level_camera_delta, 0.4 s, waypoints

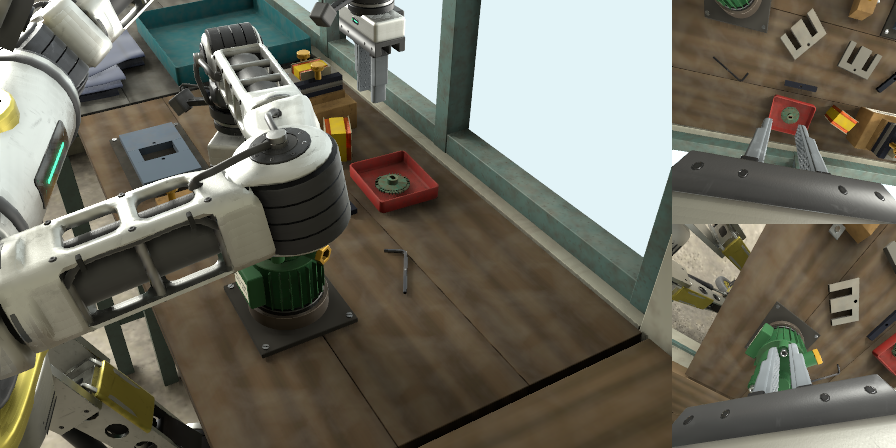R -125 523 732, 0 100 0, 22 0 97, 15. L 38 462 938, 0 100 0, -43 0 90, 34. Base. Camera 679, -2 60 80, 100 3 0

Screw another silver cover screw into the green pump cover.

R500500500500440500485 L500500500
